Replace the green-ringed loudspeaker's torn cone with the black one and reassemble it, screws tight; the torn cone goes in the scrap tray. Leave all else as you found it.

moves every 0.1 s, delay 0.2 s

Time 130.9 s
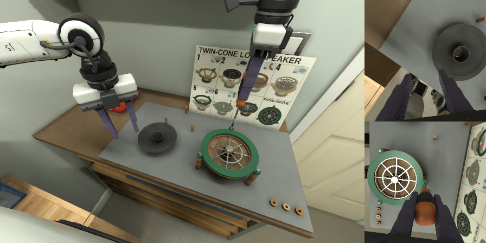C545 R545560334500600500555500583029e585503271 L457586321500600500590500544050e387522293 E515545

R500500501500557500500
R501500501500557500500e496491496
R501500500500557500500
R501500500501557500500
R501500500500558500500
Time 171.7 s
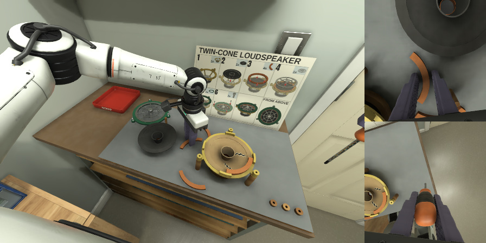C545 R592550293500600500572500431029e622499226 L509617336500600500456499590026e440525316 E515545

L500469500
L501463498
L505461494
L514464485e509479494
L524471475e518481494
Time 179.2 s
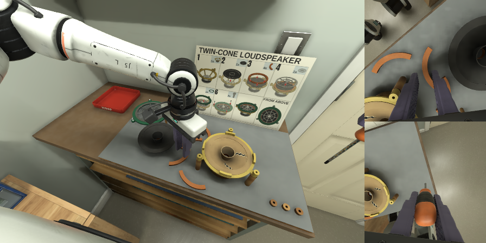C545 R592550293500600500572500431029e622499226 L501600315500600500435500576026e430510311 E515545

L519492497497529507510
L523497496497535509500e543501502
L523499496498537510505e547502499
L524499497499538510500e547503496
L524499498500539510505e545503493
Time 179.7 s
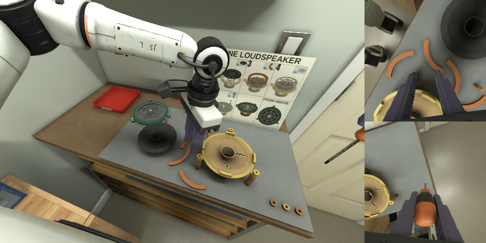C545 R592550293501600500572500431029e622499226 L510593313487599498479500598041e449510312 E515545

L525499499502539509500
L526500500503538509504
L526499500505538509500
L526499501506538508505
L527499501507537506500
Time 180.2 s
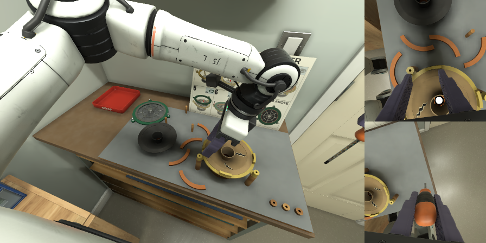C545 R592550293500600500572500431029e622499226 L524593312472595516550500587050e472512306 E515545

L526499501507534505500
L519500501505525504500
L512500500503516502500
L506500500502508500500
hold
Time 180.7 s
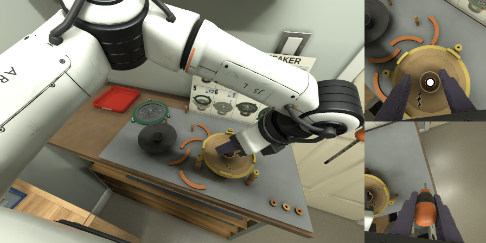C545 R592550293500600500572500431029e622499226 L536593313479589541590501544055e480511301 E515545

hold
L500504500
L500510500
L500515500
L500517500
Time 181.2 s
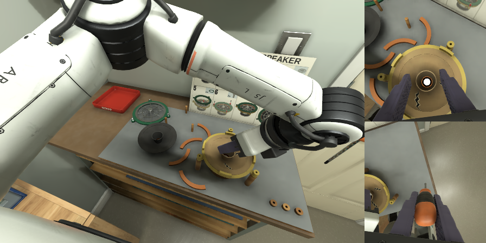C545 R592550293500600500572500431029e622499226 L538594312481588543592500540055e481511301 E515545

L500514500
L500509500
hold
hold
L500500500500500500497
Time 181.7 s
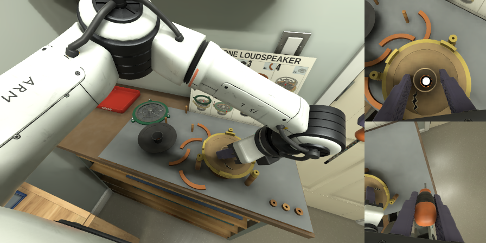C545 R592550293500600500572500431029e622499226 L538601313481588543592500540055e482515301 E515545

hold
hold
L500500500500500500497
L500500500500500500497
hold
L500500500500500500497
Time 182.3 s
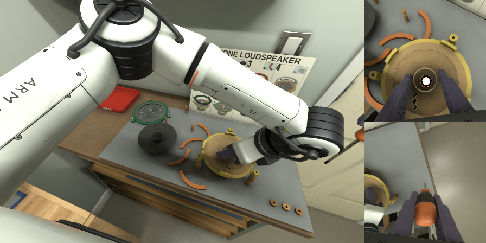C545 R592550293500600500572500431029e622499226 L538601313481588543592500540049e482515301 E515545

hold
L500500500500500500497
hold
L500500500500500500497
hold
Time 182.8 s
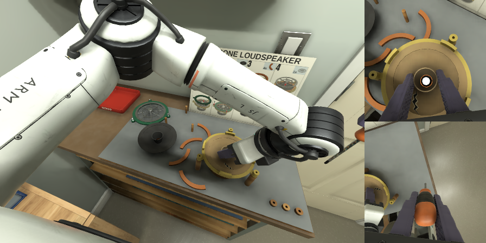C545 R592550293500600500572500431029e622499226 L538601313481588543592500540043e482515301 E515545

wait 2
L500495499
L500488499
L499479500
L499472501
L500468501
L498468502
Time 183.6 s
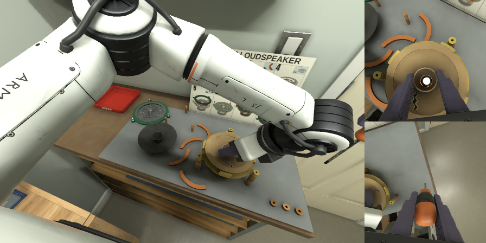C545 R592550293500600500572500431029e622499226 L537594312481588543592500540043e480510301 E515545

L489474508e485483500
L478482517
L468492526
L459501532
L456506535
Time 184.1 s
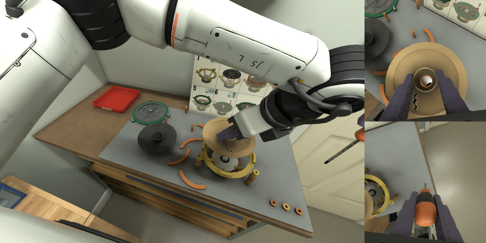C545 R592550293500600500572500431029e622499226 L531580318482588543592500540043e469503303 E515545

L456508534
L455508534
L455508535
L455507535
L456508534
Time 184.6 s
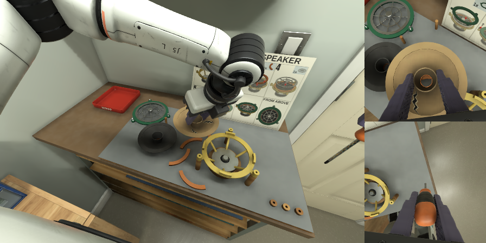C545 R592550293500600500572500431029e622499226 L507584337482588543592500540043e444505310 E515545

L456508535e462506499
L456507535e464506497
L456506535e465508496
L456508534e467510495
L455508535e470511494
